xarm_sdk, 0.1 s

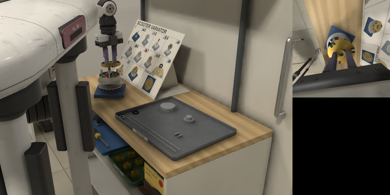R 778 -119 149, 1 -2 -100, 65 -76 2, 27. Base. Camera -541 -380 558, 91 8 -40, 8 -100 -1
arm.set_servo_cartesian([778.0, -119.2, 149.5, 178.9, 0.1, 40.5])
arm.set_gripper_position(209)
base.move(0.0, 0.0, 0.0)

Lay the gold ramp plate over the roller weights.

arm.set_servo_cartesian([772.6, -112.4, 139.9, 179.2, 0.3, 40.4])
arm.set_gripper_position(129)
